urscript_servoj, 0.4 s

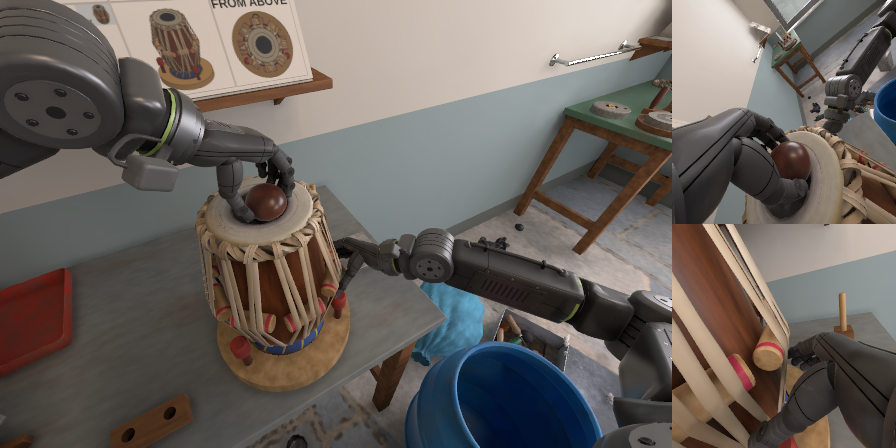R joints 37 59 -54 121 68 -29 61, 466 -85 848, -11 81 -57, 99 14 1, 81, tips 13 -11 103, 18 89 104, 3 90 105, -10 90 102, -24 88 85. L joints 103 38 -72 119 92 -66 27, 421 -3 1073, 7 -12 -99, -50 86 -14, 42, tips 14 -13 104, 18 -68 105, 3 -69 105, -10 -62 102, -23 -63 92. Torso joints 614. Base. Head -14 43. Camera 134 -21 1290, 71 -18 -68, -24 -97 0
servoj([0.6372, 1.0361, -0.9346, 2.1040, 1.1910, -0.5036, 1.0634]) # right
rq_move(0) # right
set_thumb([0.013, -0.011, 0.103]) # right
set_index([0.018, 0.089, 0.104]) # right
set_middle([0.003, 0.090, 0.105]) # right
set_ring([-0.010, 0.090, 0.102]) # right
set_little([-0.024, 0.088, 0.085]) # right
servoj([1.7947, 0.6718, -1.2619, 2.0744, 1.6137, -1.1552, 0.4656]) # left
rq_move(122) # left
set_thumb([0.014, -0.013, 0.104]) # left
set_index([0.018, -0.068, 0.105]) # left
set_middle([0.003, -0.069, 0.105]) # left
set_ring([-0.010, -0.062, 0.102]) # left
set_little([-0.023, -0.063, 0.092]) # left
set_torso([0.614])
set_base([0.000, 0.000, 0.0000])
set_head([-0.2452, 0.7481])

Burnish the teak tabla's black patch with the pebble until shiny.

servoj([0.6379, 1.0351, -0.9344, 2.1040, 1.1897, -0.5052, 1.0650]) # right
set_middle([0.003, 0.089, 0.106]) # right
set_little([-0.024, 0.088, 0.086]) # right
servoj([1.7833, 0.7416, -1.2452, 2.1353, 1.6261, -1.1577, 0.4622]) # left
rq_move(169) # left
set_thumb([0.016, -0.045, 0.094]) # left
set_index([0.017, -0.049, 0.101]) # left
set_middle([0.003, -0.056, 0.102]) # left
set_ring([-0.010, -0.059, 0.101]) # left
set_base([0.000, 0.000, 0.0001])
